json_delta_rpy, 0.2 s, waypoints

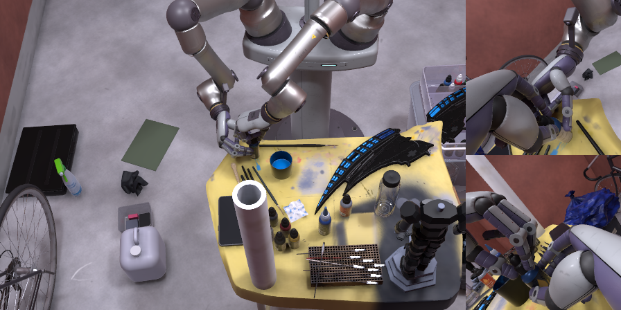R 548 -122 49, 31 92 -25, 95 -31 5, 23, tips 16 29 137, 24 70 138, 6 69 138, -11 28 71. L 546 -112 92, 2 0 -100, -2 100 0, 13, tips 22 -37 136, 24 -68 138, 6 -66 136, -11 -28 70. Camera 1478 159 1423, -53 -20 -82, -19 98 -11

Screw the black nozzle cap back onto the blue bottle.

{"right": {"position": {"x": 0.6, "y": -0.5, "z": -1.2}, "rotation": {"roll": 0.0, "pitch": 0.1, "yaw": 0.3}, "grip": 0.08, "thumb": {"thumb_x": 2.6, "thumb_y": 40.4, "thumb_z": -16.5}, "index": {"index_x": -1.9, "index_y": -22.1, "index_z": -8.9}, "middle": {"middle_x": 0.0, "middle_y": -18.9, "middle_z": -9.6}, "ring": {"ring_x": 0.1, "ring_y": 0.1, "ring_z": -0.1}}, "left": {"position": {"x": -0.8, "y": 2.0, "z": -1.0}, "rotation": {"roll": 0.3, "pitch": 0.7, "yaw": -7.5}, "grip": 0.00, "thumb": {"thumb_x": -7.0, "thumb_y": -33.0, "thumb_z": -15.0}, "index": {"index_x": -2.0, "index_y": 19.1, "index_z": -7.8}, "middle": {"middle_x": 0.0, "middle_y": 15.0, "middle_z": -7.0}, "ring": {"ring_x": 0.1, "ring_y": -0.1, "ring_z": 0.5}}}
